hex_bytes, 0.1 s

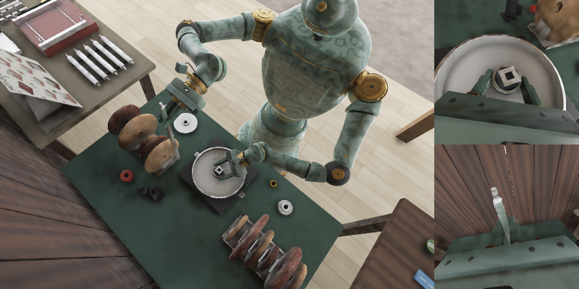R -137 568 342, -65 26 -71, -74 1 68, 12. L 37 981 330, -76 62 -20, -26 -1 97, 59. Base. Camera 1018, 3 90 43, 100 -3 0

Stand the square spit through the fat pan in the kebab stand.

800800800800800800FFD800800800800800800541800800800
